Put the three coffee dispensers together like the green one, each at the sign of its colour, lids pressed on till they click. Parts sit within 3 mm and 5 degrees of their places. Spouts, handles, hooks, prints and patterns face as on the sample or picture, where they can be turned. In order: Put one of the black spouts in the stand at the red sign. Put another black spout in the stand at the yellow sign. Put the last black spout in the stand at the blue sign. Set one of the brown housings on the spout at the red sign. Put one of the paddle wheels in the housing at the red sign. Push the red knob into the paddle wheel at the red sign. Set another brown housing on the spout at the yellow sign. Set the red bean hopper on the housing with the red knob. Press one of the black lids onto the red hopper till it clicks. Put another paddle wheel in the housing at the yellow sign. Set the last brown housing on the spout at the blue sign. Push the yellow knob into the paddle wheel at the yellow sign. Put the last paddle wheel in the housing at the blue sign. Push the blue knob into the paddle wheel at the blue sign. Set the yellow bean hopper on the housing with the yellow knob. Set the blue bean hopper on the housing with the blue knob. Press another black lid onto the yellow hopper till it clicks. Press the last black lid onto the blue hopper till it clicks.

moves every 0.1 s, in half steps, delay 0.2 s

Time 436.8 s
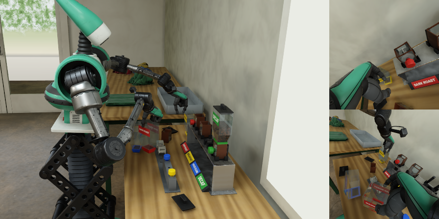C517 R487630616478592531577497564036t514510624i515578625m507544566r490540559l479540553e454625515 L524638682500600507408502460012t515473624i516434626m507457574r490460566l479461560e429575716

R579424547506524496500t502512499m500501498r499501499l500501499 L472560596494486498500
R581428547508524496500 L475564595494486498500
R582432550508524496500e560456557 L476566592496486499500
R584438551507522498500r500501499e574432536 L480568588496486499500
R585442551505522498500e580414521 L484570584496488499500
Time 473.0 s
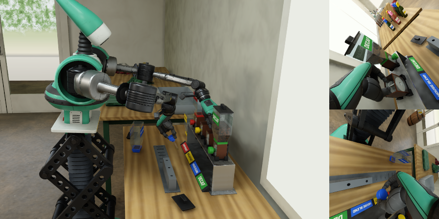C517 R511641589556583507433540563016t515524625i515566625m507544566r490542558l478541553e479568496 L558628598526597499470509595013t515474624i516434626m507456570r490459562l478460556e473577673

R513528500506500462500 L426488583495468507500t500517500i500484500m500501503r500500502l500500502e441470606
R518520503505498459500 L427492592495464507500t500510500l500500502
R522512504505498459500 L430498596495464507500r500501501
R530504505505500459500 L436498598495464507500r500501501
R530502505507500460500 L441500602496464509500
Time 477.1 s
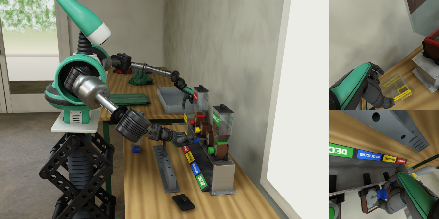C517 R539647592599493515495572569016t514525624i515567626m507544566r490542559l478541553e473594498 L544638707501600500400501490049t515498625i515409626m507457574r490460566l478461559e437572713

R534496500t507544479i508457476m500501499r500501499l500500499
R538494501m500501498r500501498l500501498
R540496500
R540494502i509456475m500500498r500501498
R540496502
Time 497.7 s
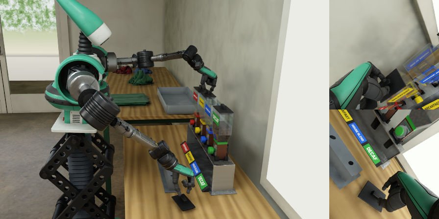C517 R523673521508598482592499539012t515527625i515566625m506543574r490540566l478539560e450573472 L556592627501598517401503486002t515466624i516443626m507455563r490457556l478458551e473562676

hold
R500510500 L500502500t501484495
R498520499t500505500i500497500 L500504500t501489497i502513496
R498528499t500507500i500495500 Lt501496499i501504499
R500528500t500507500i500495500 Lt501500500i500499500
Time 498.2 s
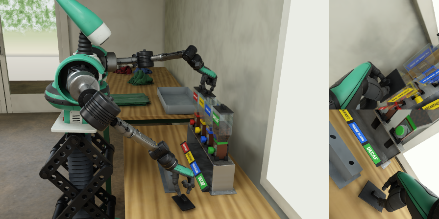C517 R522675521508598482592500539011t515528625i515566626m506543574r490540566l478539560e451574473 L556592627501598517401503486002t514466624i516443626m507455563r490457556l478458551e473562676

R500526500t501506500i501494500 Lt500501500i500499500
R500518500t501501500i501494500 Lt500501500i500498500
R501510498t500503499i500497499 Lt500502500i500498500
Rt501507497i501494497m500500499r500500498l500500499 L497498501t500505499i499493499m500500502r500501501l500501501
Rt501512496i502491496m500500497r500500497l501500497 L500484500t500505500i499494500m500499504r500501502
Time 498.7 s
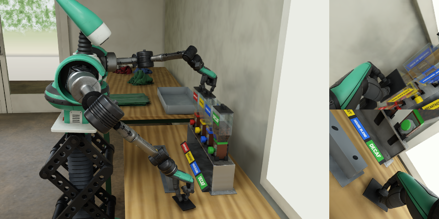C517 R523680521509598482592499539003t515534625i516560626m506543574r490540566l478539560e453576474 L556592627501598517401503486006t515469624i516440626m507455563r490457556l478458551e473562676

Rt501512496i502490497 L499468502t500501500i499498500m500501506r500502506l501502505
Rm500500497r500500497l501501497 L494460504t501505501i500496500m500504505r500501504l501501504
R499498502m500500497r500500497l501501497 L485464511t501510500i500491499m499502505l501502504
R499482502m500500497 L469468525497504501500t500508500m499500505r500500502l501502503
R497462503m500500497r500500497l500500498 L450470537495510502500i500494500l501501503
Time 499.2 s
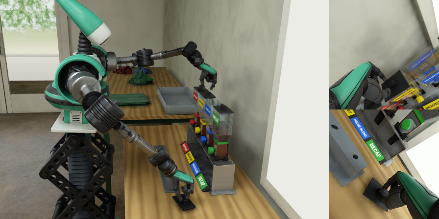C517 R523681521509598482592499539001t515535624i516560625m506544570r490540562l479540556e453576474 L555586628501598517401503486016t515476625i515432625m507457570r490459561l478460555e472560677

R494436511 L429476552490520503500m500500502r500500502
R492416522m500500497r500501497l500500498 L415480562487526501500m500500501r500500502e432512603
R492398533 L406486567484530503500m500500501r500500502l500500501e415516607
R492392540500504500500m500500497r500501498l500501498 L406494563483532504500r500500502e409518596
R495390543500506500500 L415502556485530505500l500499501
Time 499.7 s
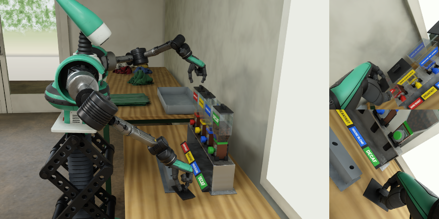C517 R521665525509598482592499539001t515536624i516560626m506544566r490541558l479540553e447571470 L538580640503600509400502503025t515481624i515425625m506457574r490459564l479462558e459561697

R500392547500508500500m500501498r499501498 L427508545488524504500r500501501
R504394551500508500500 L447510534492518504500
R509394555500508500500i501489496m500501498r500501499l500501499e530476511 L464510521495510502500
R513396556500508500500 L483506511
R517398558499508502500 L494502504499502502500
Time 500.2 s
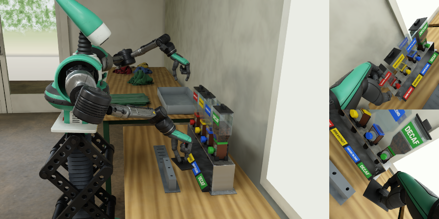C517 R521638537508598482594498533002t515536624i516560625m506545563r490542556l478541551e447566470 L521582650501600500402501521025t515481624i515425625m506457574r490460566l479461559e441565711

R520402561499508502500
R525402565500508500500
R530406567500510500500
R536410569500510500500e569454556 L500500500e500498500
R539414572500508500500e566448563
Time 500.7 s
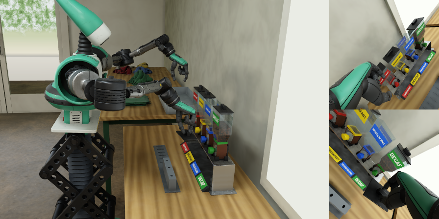C517 R526613552506598481597499526002t515536624i516560625m506545562r490542556l478542551e461559478 L521582650501600500403501522025t515481624i515425625m506457574r490460566l479461559e440565712

R545416574500508500500
R548422576500508500500
R555428576500508500500
R560436578501508498500
R564442580501508498500
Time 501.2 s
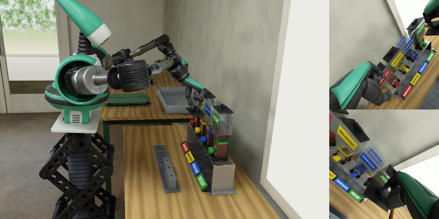C517 R537593571504598481598500519002t515536624i516560625m506545562r490542556l478542551e477547496 L521582650501600500402501522025t515481624i515425625m506457574r490460566l479461559e440565712

R570454582501508498500
R572468580501506498500e535482605
R570490571501504498500e528494596
R560508557e519504575
R541524534
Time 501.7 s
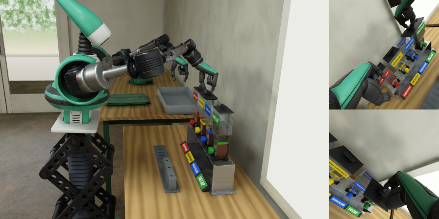C517 R554583591502598482599500513002t515536624i516560625m506545562r490542556l478542551e487542521 L521582650501600500402501522025t515481624i515425625m506457574r490460566l479461559e440565712

R522530517
R507522503
hold
hold
hold
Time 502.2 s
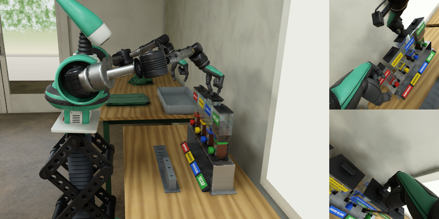C517 R560588596503598482599499513002t515536624i516560625m506545562r490542556l478542551e489545528 L521582650501600500402501522025t515481624i515425625m506457574r490460566l479461559e440565712

R502508501501502498500t502512496i502488496
R502516501500504496500t502516495i503484494
R500522500r499501500
R500524500i503483494
R501524498t502516494
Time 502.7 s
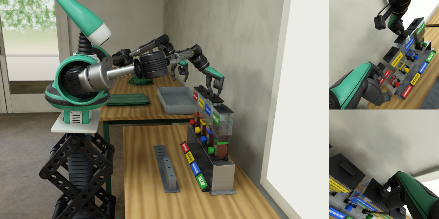C517 R560591596505598482599497512001t515536624i516559625m506545562r490543556l478542551e489546528 L521582650501600500402501522025t515481624i515425625m506457574r490460566l479461559e440565712

R501526498
R498528499
R501534498
R503536499
R503532499
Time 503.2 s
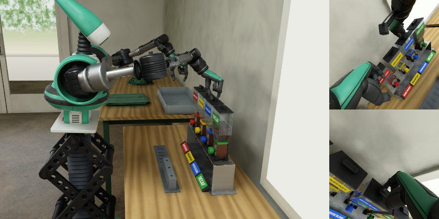C517 R560593596506598482599496511001t514536624i516559625m506545562r489543556l478542551e490548528 L520582650501600500402501522025t515481624i515425625m506457574r490460566l479461559e440565712

R503522499
R503512499
R503502499
R503494499e496490499
R501492498
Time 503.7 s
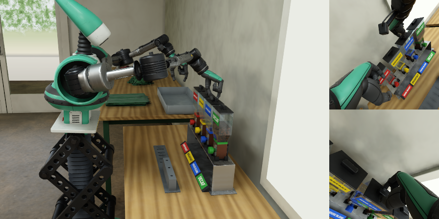C517 R560593596505598482599497511001t515536624i516559625m506545562r489543556l478542551e490548528 L521582650501600500402501522025t515481624i515425625m506457574r490460566l479461559e440565712

R500494500
hold
Rt501517494i502484494
hold
hold
R500500500
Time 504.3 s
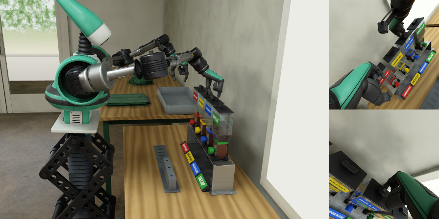C517 R560593596505598481599497511001t515536624i517559625m506545562r489543556l478542551e490547528 L521582650501600500402501522025t515481624i515425625m506457574r490460566l479461559e440565712

Rt501512496i501489496
Rt500504499i500496499
R498500499t500499500i500501500
Rt500499500i500501500
Rt500498500i500502500
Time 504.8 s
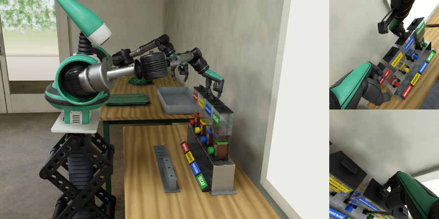C517 R560593596505598482599497511003t515535624i516560626m506545562r489543556l478542551e490547528 L521582650501600500402501522025t515481624i515425625m506457574r490460566l479461559e440565712

Rt500498500i500502500
Rt500496500i500504500m500500502r500499501l500499501
Rt500496500i499503500r500500503
Rm500499507r500498506l501498505
Rm500497506r500499503l501499504
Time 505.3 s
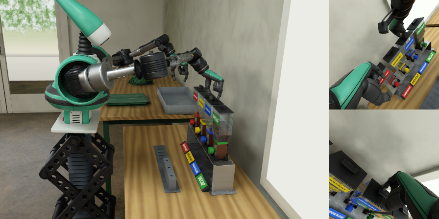C517 R560593596505598482599497511010t514530624i516565626m506545564r490542557l478541552e490547528 L521582650501600500402501522025t515481624i515425625m506457574r490460566l479461559e440565712

Rm500499507r501497504l501498504
Rm500501504r500499505l500500504
Rm500501504
Rr500500502l500500502
R500496500r500500501l501500501
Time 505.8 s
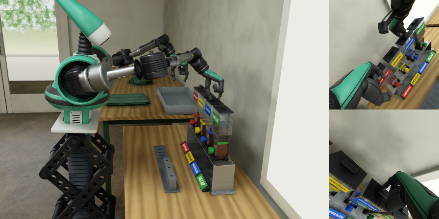C517 R560593596505598482599497511011t514529624i515565626m506544572r490540565l478539558e490547528 L521582650501600500402501522025t515481624i515425625m506457574r490460566l479461559e440565712

R500482500m500500501
R498466499t501497500i500502500
R491458496t501492500i500508500
R480460490t501491500i500509500
R462468477t500493500
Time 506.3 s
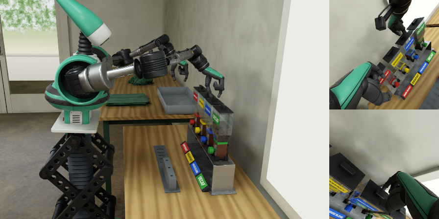C517 R560588596505598482599497511015t515526624i515568626m507544574r490540566l479539559e489545528 L521582650501600500402501522025t515481624i515425625m506457574r490460566l479461559e440565712

R442472466
R421478453e475480429
R406484448e469482422
R408490449e469488429
R418498457e473498441
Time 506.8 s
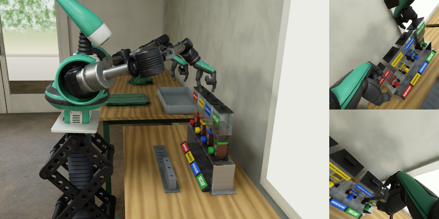C517 R544581587506598482599496512025t515519624i515574626m507544574r490540566l479539559e484541514 L521582650501600500403501522025t515481624i515425625m506457574r490460566l479461559e440565712

R441506469
R461512479
R480508490
hold
R498500499
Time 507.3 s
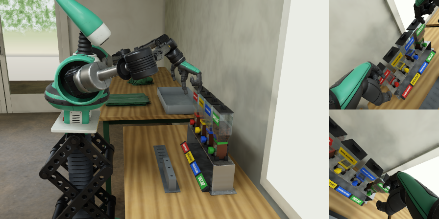C517 R531582580506598482599496512025t515519624i515574626m507544574r490540566l479539559e480541503 L521582650501600500402501522025t515481624i515425625m506457574r490460566l479461559e440565712

hold
hold
hold
hold
hold
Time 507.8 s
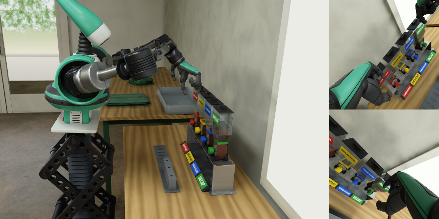C517 R531582580505598482599497512025t515519624i515574626m507544574r490540566l479539559e480541503 L521582650501600500402501522025t515481624i515425625m506457574r490460566l479461559e440565712

hold
hold
hold
hold
hold
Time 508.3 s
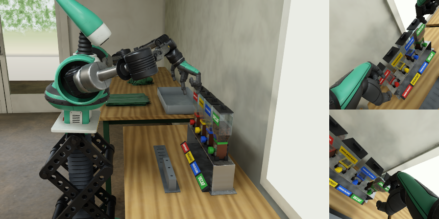C517 R531582580505598482599497512025t515519624i515574626m507544574r490540566l479539559e480541503 L521582650501600500402501522025t515481624i515425625m506457574r490460566l479461559e440565712

done
